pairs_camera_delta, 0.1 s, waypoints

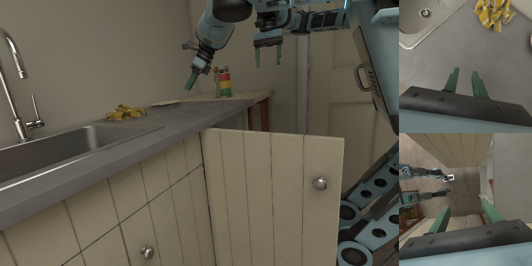R 286 -294 869, 3 100 8, -88 -2 47, 70. L -45 -192 863, -48 82 31, 13 -28 95, 30. Base. Camera 1064, -12 -96 -26

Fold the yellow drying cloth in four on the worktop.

R: position x=-4 y=+2 z=+4 rotation rx=-0.2 ry=+0.1 rz=-0.2 | L: position x=-3 y=+2 z=+4 rotation rx=-0.2 ry=+0.1 rz=-0.2 | base forward=+36 left=-2 turn_left=-0.2
